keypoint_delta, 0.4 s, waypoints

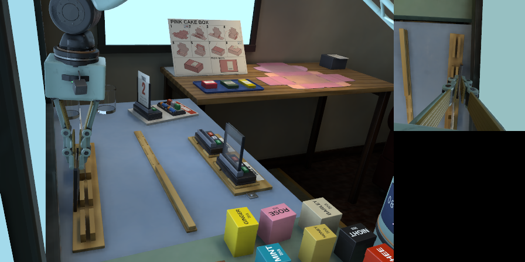R -259 414 721, -7 100 -1, -97 -7 -24, 6. Base. Camera 1402, 3 41 91, 100 -7 0

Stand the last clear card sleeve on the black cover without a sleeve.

R510460500496500499504500501 B500501500
